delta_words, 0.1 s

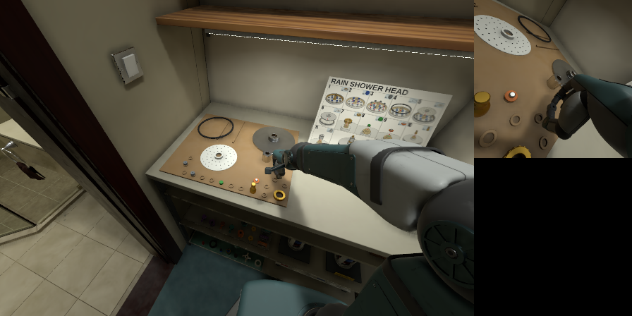R 150 542 454, -1 100 3, -6 -3 100, 4, tips 18 33 106, 18 59 108, 7 44 65. Base. Camera 581, 0 71 70, 100 0 0

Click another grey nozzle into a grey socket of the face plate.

R right 57 up 2 near 3 cw 7 tipright 1 close 3t501502499i501496498m500500500
